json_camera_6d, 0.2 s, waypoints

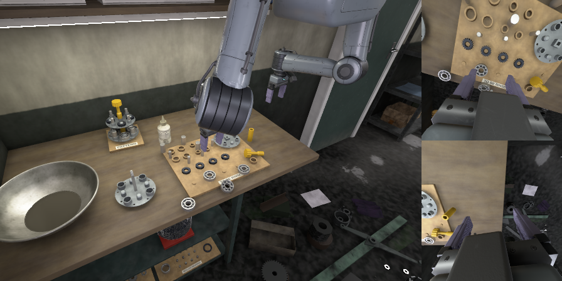R 339 -228 1198, -4 80 59, 77 -35 53, 94. L 2 14 906, -9 76 64, 77 -35 53, 68. Base. Camera 1519, 4 -80 -60
{"right": {"position": [0.339, -0.228, 1.198], "rotation": [-0.635, -0.480, 0.605, 0.772, -0.353, 0.529], "gripper": 0.094}, "left": {"position": [0.002, 0.014, 0.906], "rotation": [-0.632, -0.541, 0.554, 0.769, -0.352, 0.533], "gripper": 0.068}, "base": [0.000, 0.000, 0.000]}

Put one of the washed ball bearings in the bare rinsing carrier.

{"right": {"position": [0.339, -0.228, 1.199], "rotation": [-0.635, -0.481, 0.605, 0.771, -0.354, 0.529], "gripper": 0.094}, "left": {"position": [0.000, 0.100, 0.907], "rotation": [-0.632, -0.551, 0.545, 0.769, -0.359, 0.529], "gripper": 0.068}, "base": [0.000, 0.000, 0.000]}
